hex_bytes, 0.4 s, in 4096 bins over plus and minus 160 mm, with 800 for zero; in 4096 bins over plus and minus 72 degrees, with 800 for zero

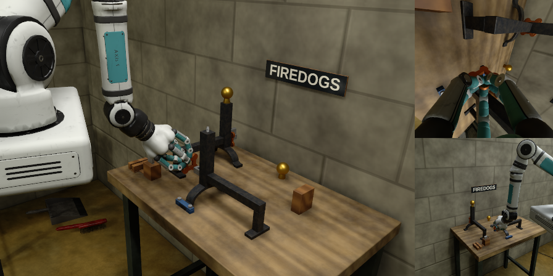R -57 477 981, 65 68 33, 76 -54 -37, 8, tips 0 -9 145, 9 -3 146, 10 13 146, -6 8 147, -15 -6 146. Base. Camera 582, 1 38 92, 100 -3 0

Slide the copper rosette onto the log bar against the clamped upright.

78684E850800800800DC680080080080B80280C8008008007FF7FF7F380080E800800800800
